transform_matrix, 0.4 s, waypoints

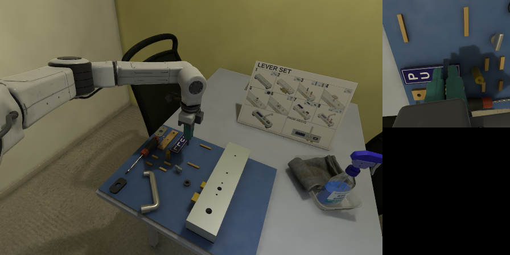R 754 -319 873, 0 0 -100, -90 43 0, 7. Base. Camera 165 -265 1415, 76 -8 -65, -5 -100 6
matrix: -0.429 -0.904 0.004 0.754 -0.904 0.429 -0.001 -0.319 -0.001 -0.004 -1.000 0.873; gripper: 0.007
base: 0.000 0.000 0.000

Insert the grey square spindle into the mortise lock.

matrix: -0.485 -0.875 0.003 0.603 -0.875 0.485 0.001 -0.388 -0.002 -0.002 -1.000 0.895; gripper: 0.000
